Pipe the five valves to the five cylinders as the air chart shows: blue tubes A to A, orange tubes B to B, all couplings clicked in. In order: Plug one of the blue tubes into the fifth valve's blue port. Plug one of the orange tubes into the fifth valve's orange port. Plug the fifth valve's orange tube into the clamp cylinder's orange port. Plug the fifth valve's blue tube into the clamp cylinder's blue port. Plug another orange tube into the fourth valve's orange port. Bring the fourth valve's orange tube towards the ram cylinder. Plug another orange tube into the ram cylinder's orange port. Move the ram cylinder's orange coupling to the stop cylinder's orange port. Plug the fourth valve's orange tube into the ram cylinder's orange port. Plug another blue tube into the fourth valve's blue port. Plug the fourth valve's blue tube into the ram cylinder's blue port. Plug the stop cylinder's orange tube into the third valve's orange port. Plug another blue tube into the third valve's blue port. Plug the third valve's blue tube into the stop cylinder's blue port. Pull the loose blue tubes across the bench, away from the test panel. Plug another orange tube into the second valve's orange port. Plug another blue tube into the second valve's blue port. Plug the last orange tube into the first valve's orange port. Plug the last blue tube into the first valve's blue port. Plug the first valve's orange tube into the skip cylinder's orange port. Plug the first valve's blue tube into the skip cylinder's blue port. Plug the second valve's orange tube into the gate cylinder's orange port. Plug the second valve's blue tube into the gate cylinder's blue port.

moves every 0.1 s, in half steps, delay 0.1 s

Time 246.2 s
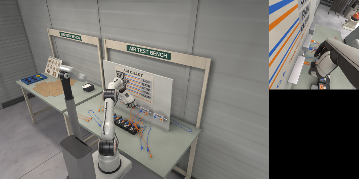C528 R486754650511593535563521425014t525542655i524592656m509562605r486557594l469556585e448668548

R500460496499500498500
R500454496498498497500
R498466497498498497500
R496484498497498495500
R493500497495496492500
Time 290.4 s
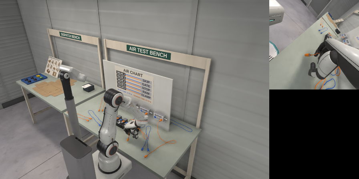C528 R485788573509599511423500564018t524539654i524594656m509561606r486557594l469555585e460646502

R505526504t496488511i497513512
R505528504t497486518i498512520
R505526504t501488519i499506516
R505520504t502493511
R504512502t500498505i499503503
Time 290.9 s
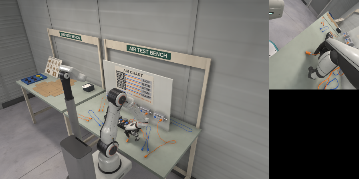C528 R486795574509599511423500564042t521522672i522610675m509562606r486557594l469555585e466648507

R501506502t500500501
R498500501i500503501
R497498502t500499499
R497498502
R495498503t499500500
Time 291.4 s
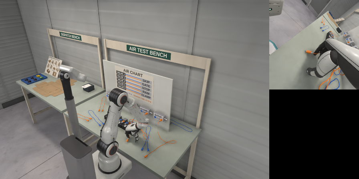C528 R486797575509599511423500563045t523520677i521613678m509562606r486557594l469555585e467649509

R494498502
R494498502
R495496503
R495496503
R495494503
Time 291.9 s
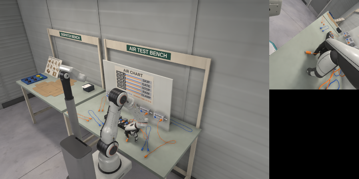C528 R485796576509599511423500564046t521520677i522613678m509562606r486557594l469555585e466649509

R497492502
R497486499
R495478496
R493472493
R495468492
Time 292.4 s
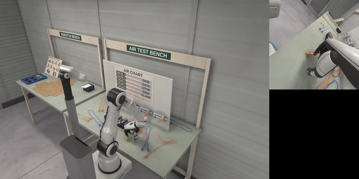C528 R484793577509599511423500564046t521520677i522613678m509562606r486557594l469555585e464648507

R495470492
R495476492
R497486495
hold
hold
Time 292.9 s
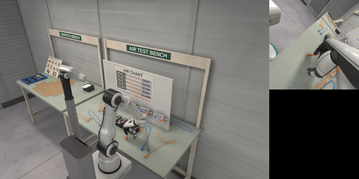C528 R482787575509599512423500564046t521520677i522613678m509562606r486557594l469555585e458646502

hold
hold
hold
R500500500
hold
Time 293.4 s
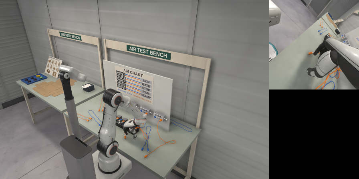C528 R482787575509599511423500564046t521520677i522613678m509562606r486557594l469555585e459646502

hold
hold
hold
hold
R500492500499498498500t501503496i500495490
